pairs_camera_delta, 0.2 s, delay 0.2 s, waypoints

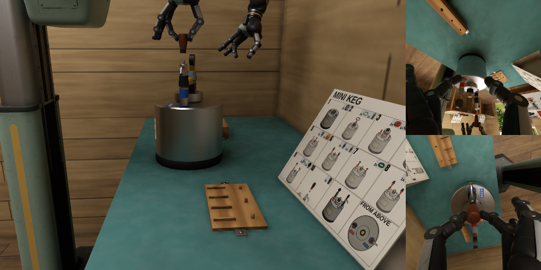R -57 -289 932, -3 96 28, -99 -6 9, 19, tips 0 -20 144, 23 77 145, 0 17 145, -23 78 145. L 158 -317 1260, -29 95 -8, 76 18 -62, 42, tips 0 31 145, 23 -102 129, 0 -29 147, -23 -101 131. Base. Camera 388, 0 -96 -28

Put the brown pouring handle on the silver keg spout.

R: position x=+0 y=+5 z=+1 rotation rx=+0.1 ry=+0.2 rz=-0.2 grip=-15 thumb thumb_x=+0 thumb_y=+14 thumb_z=-5 index index_x=+0 index_y=+0 index_z=+0 middle middle_x=+0 middle_y=-21 middle_z=-9 ring ring_x=+0 ring_y=+0 ring_z=+0 | L: position x=+0 y=-1 z=-1 rotation rx=+0.5 ry=-0.5 rz=-0.2 grip=+1 thumb thumb_x=+0 thumb_y=+1 thumb_z=+0 index index_x=+0 index_y=+1 index_z=+1 ring ring_x=+0 ring_y=-2 ring_z=-2 | base forward=+1 left=+1 turn_left=+0.0
